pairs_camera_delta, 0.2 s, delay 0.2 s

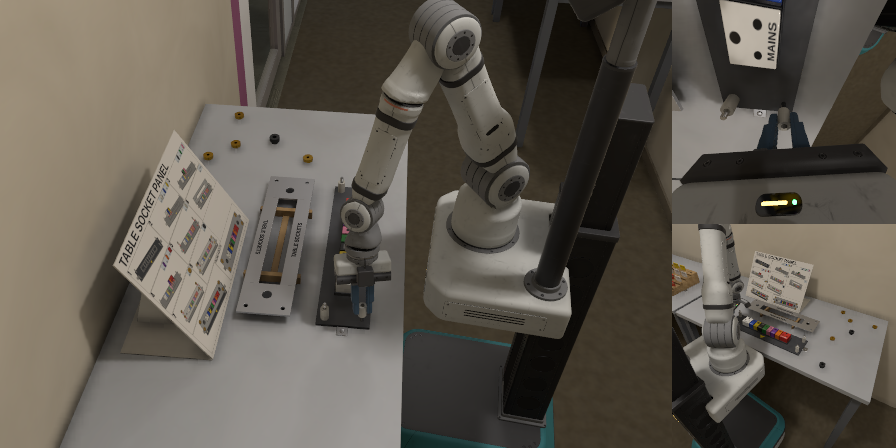R 55 174 1421, 2 89 45, 99 -7 10, 16. Base. Camera 1145, 1 -73 -68

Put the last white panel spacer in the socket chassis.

position x=+0 y=+9 z=+8 grip=-16 | base forward=+0 left=+0 turn_left=+0.0
